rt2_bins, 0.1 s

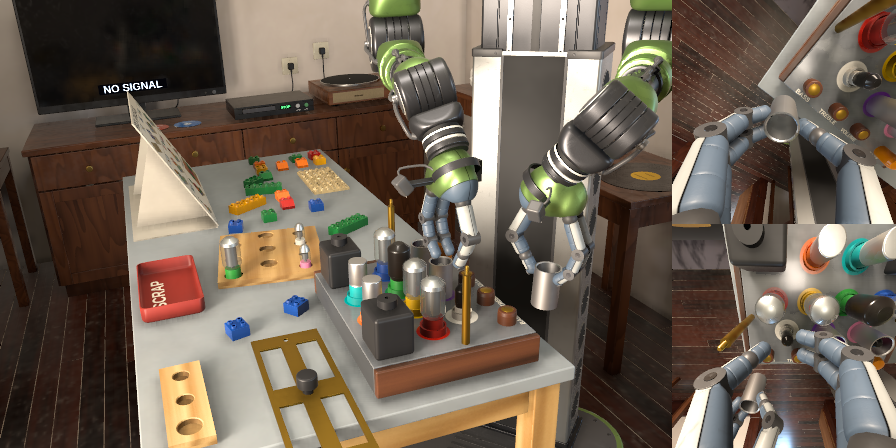R 411 24 164, 0 0 -100, -59 -81 0, 28, tips 0 -23 146, 12 21 146, -12 22 146. L 355 148 138, 0 -1 -100, -13 -99 1, 27, tips 0 22 144, 12 -22 146, -12 -22 146. Base. Camera 1225 349 570, -78 -50 -38, -52 85 -6

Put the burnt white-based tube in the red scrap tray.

0 127 129 117 128 128 130 199 128 128 128 128 128 128 128 128 128 128 128 128 128 128 128 230 128 130 130 128 126 129 128 126 129 128 128 128
